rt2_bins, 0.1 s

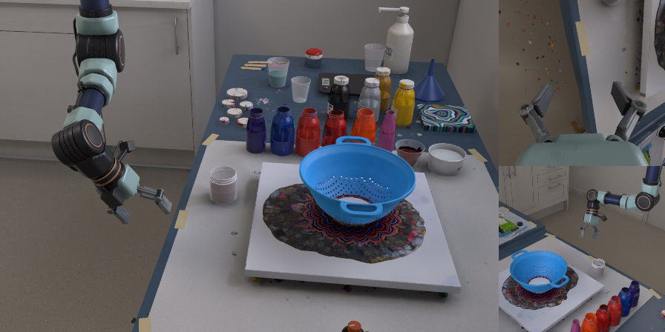R 251 -78 70, 17 47 -87, 77 48 41, 96. Base. Camera 1102 -606 795, -61 59 -52, 69 72 1

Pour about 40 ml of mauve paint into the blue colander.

0 124 139 128 137 131 117 0 128 128 128
